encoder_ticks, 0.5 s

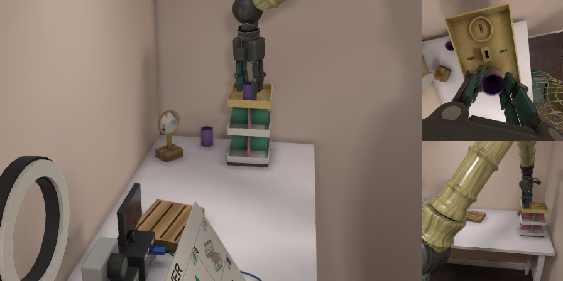R joints 151 25 0 95 -33 -58 112, 743 -466 258, -2 -9 -100, -96 27 0, 40. Torso joints 589. Base. Camera 280 1058 765, 33 -86 -40, -93 -36 0
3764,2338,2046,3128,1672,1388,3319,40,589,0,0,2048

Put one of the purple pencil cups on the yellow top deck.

3763,2338,2047,3129,1673,1388,3319,56,589,0,0,2048
